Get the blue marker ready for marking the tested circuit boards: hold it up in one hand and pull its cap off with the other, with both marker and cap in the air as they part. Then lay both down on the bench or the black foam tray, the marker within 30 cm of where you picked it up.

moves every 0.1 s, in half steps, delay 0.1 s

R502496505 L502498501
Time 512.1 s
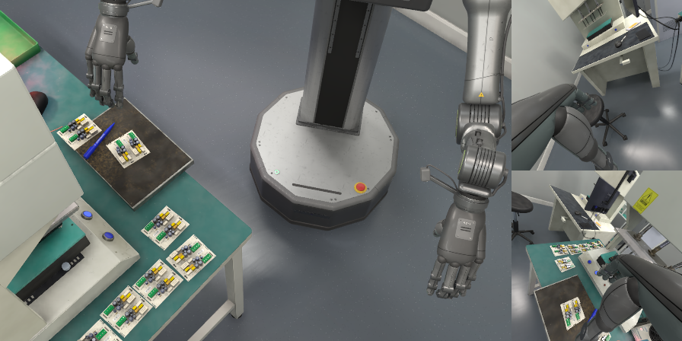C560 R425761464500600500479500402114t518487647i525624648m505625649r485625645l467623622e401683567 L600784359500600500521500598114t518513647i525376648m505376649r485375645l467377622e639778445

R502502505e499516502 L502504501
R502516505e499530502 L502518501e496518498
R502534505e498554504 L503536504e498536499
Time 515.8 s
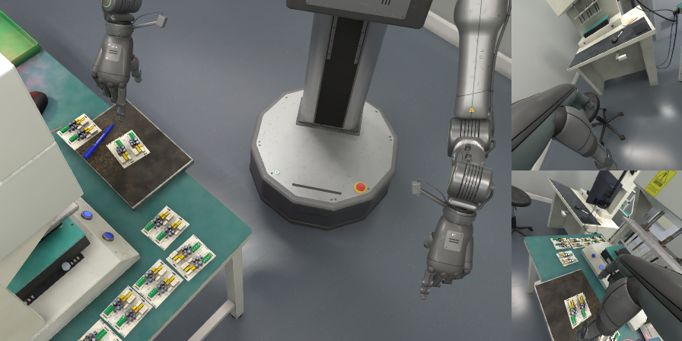C560 R424777464500600500476500403068t518498648i518615649m507552588r488548579l474546571e400702568 L597799359498600500524501597071t518507648i518389651m507448588r488452579l475454572e637794446

R471518501500532500500t500510500i500490500 L423504523497522516500t500495499i500505499
R467522500500536500500t500509498i500490499 L408506527497526521500t500496499i500507500
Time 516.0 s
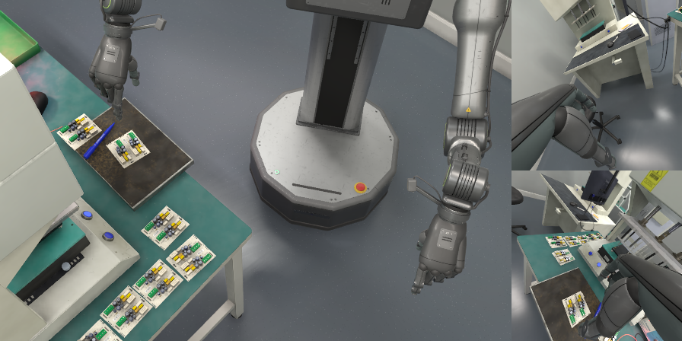C560 R422778464500600500471500404061t518503648i518610649m507552588r488548579l474546571e400705568 L593799360496600499527502596062t518500649i518392649m507448588r488452579l475454571e636794447

R462526500500540500500t500510492i500489493 L397506531496528522500t500494499i500509495
R462528500499542502500t500511485i500490488 L392506533498530523500t500491500i500510490
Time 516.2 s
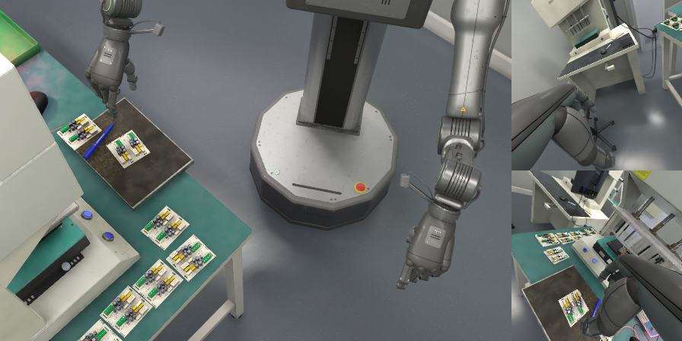C560 R419780463500600500461500408051t518509648i518603649m507552588r488548579l474546571e400713568 L585799362490600499534504594059t518499648i518396649m507448588r488452579l475454571e632796448

R461528499499544502500t501510482i501491484 L390506532496530522500t500491497i500510485
R461528499499544502500i501491487 L390506532495530524500t500490491i501509486
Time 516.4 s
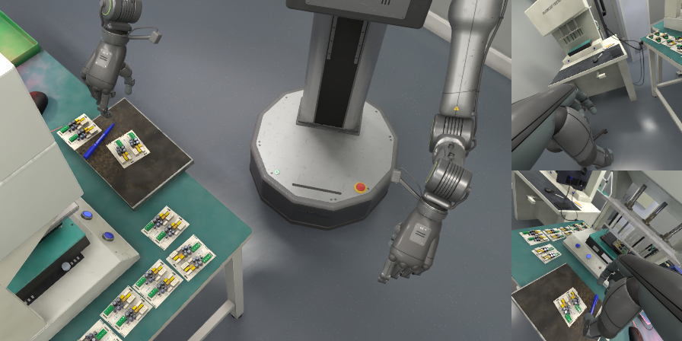C560 R416783463501600500450500413039t518517640i518595642m507552588r488548579l474546571e400722568 L575800365484599499541507591050t518493648i518404644m507448588r488452579l475454571e628797450

R461530497501544503500t501506494i502491493 L388508531497530525500t500489484i501509491
R463532498501544503500t501507499i501490498 L388508531497530525500t501491483i502509496
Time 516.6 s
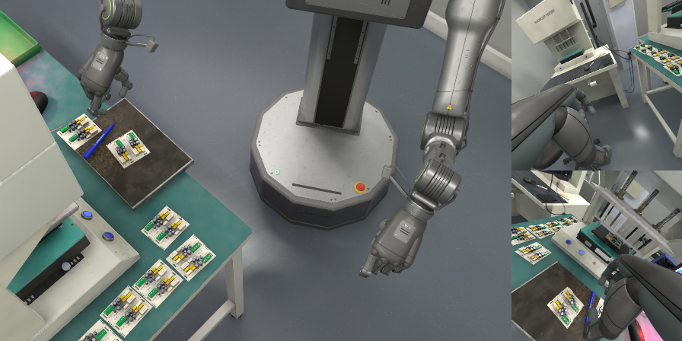C560 R412785463501600500439500421030t519522629i519589632m507552588r488548579l474546571e401731567 L565801367478597500549512586039t518486645i519410634m507448588r488452579l475454571e623798452

R463532498502544501500t501510500i501490500 L388506531497532525500t501492489i501508499
R465532499500542500500i501495500 L388506531495530524500t501491495
